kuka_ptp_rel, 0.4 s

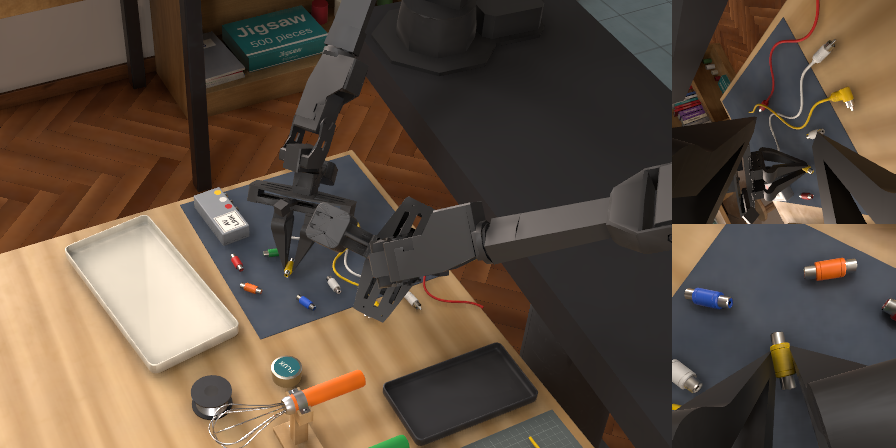R joints 40 38 98 20 16 151, 459 -105 770, 31 39 -87, 79 -62 1, 10. L joints 38 33 87 53 60 -38, 378 50 886, -28 -65 -71, 63 43 -64, 36. Camera 855 951 1876, -30 -68 -67, -93 38 3

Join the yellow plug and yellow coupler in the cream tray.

R: PTP_REL {A1 -0.09, A2 -6.14, A3 0.78, A4 -2.89, A5 4.49, A6 -2.62}
R: GRIP(0.1)
L: PTP_REL {A1 2.13, A2 0.55, A3 -0.98, A4 -8.11, A5 -2.99, A6 -5.11}
